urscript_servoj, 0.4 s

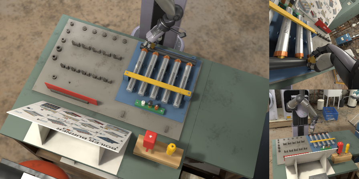R joints 131 -13 52 114 100 69 -29, 372 60 80, -2 -2 -100, 75 -66 0, 19, tips 11 22 104, 20 52 105, 4 56 105, -9 36 47. Torso joints 819. Base. Camera 1118 201 1344, -37 -11 -92, -33 94 3
servoj([2.2945, -0.2193, 0.9054, 1.9877, 1.7370, 1.2059, -0.5093])
rq_move(195)
set_thumb([0.011, 0.022, 0.104])
set_index([0.020, 0.052, 0.105])
set_middle([0.004, 0.056, 0.105])
set_ring([-0.009, 0.036, 0.047])
set_torso([0.819])
set_base([0.000, 0.000, 0.0000])

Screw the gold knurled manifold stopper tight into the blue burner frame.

servoj([2.0770, -0.2254, 0.8891, 1.5555, 2.2739, 1.5390, -0.0125])
rq_move(242)
set_thumb([0.014, 0.043, 0.097])
set_index([0.018, 0.042, 0.102])
set_middle([0.004, 0.046, 0.102])
set_ring([-0.009, 0.035, 0.048])
